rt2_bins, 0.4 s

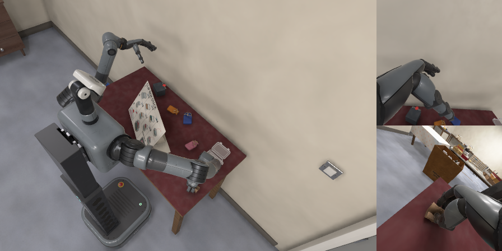R 336 -434 16, 0 -4 -100, -100 -8 0, 11, tips 18 38 119, 25 65 123, 6 65 121, -13 40 62. L 572 199 507, 25 -75 -62, -97 -19 -16, 96, tips 17 13 122, 29 -106 123, 6 -107 125, -18 -107 121. Base. Camera -212 -679 1476, 48 32 -81, 66 -74 10

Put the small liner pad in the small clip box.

0 128 128 128 128 128 128 216 127 120 131 128 129 129 128 129 130 128 128 126 128 128 128 128 128 128 0 128 128 128 128 128 128 128 128 128 128 128 128 128 128 128
